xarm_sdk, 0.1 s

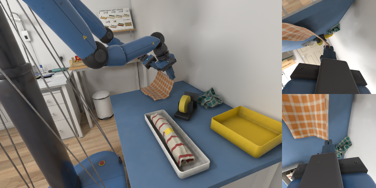R 608 23 129, 39 9 -92, 89 20 40, 2. L 607 251 126, 32 -89 -33, 79 6 61, 2. Base. Camera 275 -688 397, 18 89 -42, 97 -24 -10
right.set_servo_cartesian([608.2, 23.1, 128.8, 156.2, 0.0, 102.7])
right.set_gripper_position(17)
left.set_servo_cartesian([606.7, 251.5, 125.5, 118.9, 46.1, 41.6])
left.set_gripper_position(17)
base.move(0.0, 0.0, 0.0)

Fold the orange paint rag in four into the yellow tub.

right.set_servo_cartesian([615.6, 24.1, 128.4, 156.3, 0.0, 102.7])
right.set_gripper_position(2)
left.set_servo_cartesian([615.9, 251.6, 124.2, 119.2, 46.0, 41.8])
left.set_gripper_position(0)
